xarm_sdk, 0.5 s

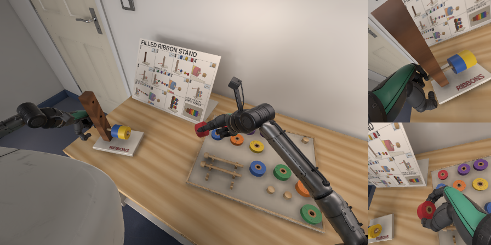R 597 -122 132, -2 82 -57, 76 -36 -54, 44, tips 14 17 124, 24 75 125, 6 76 125, -10 42 56, -22 42 51. L 560 318 67, 0 -17 -98, -100 4 -1, 18, tips 16 -24 106, 17 -70 108, 6 -43 74, -10 -40 66, -22 -39 59. Base. Camera 178 -152 601, 67 17 -72, 20 -98 -4
right.set_servo_cartesian([596.6, -122.2, 132.0, -136.7, -38.4, 34.6])
right.set_gripper_position(390)
right.move_thumb(14.3, 16.7, 124.2)
right.move_index(23.7, 75.0, 125.3)
right.move_middle(6.0, 76.4, 125.4)
right.move_ring(-10.3, 42.4, 56.1)
right.move_little(-21.8, 42.0, 50.8)
left.set_servo_cartesian([559.8, 318.1, 67.4, -179.5, -10.0, -92.6])
left.set_gripper_position(162)
left.move_thumb(16.5, -23.6, 106.3)
left.move_index(16.8, -70.4, 107.9)
left.move_middle(6.4, -43.2, 73.7)
left.move_ring(-9.6, -40.4, 65.6)
left.move_little(-21.5, -39.2, 59.4)
base.move(0.0, 0.0, 0.0)

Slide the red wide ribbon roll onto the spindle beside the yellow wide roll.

right.set_servo_cartesian([584.2, 1.8, 100.5, -113.3, -44.8, 16.2])
right.set_gripper_position(260)
right.move_thumb(16.3, 33.7, 122.2)
right.move_index(22.9, 66.8, 124.1)
right.move_middle(5.6, 66.9, 123.2)
right.move_ring(-10.6, 42.6, 56.0)
right.move_little(-21.1, 41.1, 51.3)
left.set_servo_cartesian([559.7, 317.9, 67.7, -179.5, -10.0, -92.7])
left.set_gripper_position(165)
left.move_thumb(16.5, -23.7, 106.5)
left.move_index(16.8, -70.1, 107.9)
left.move_middle(6.4, -43.6, 73.6)
left.move_ring(-9.6, -40.4, 65.5)
left.move_little(-21.4, -39.3, 59.1)
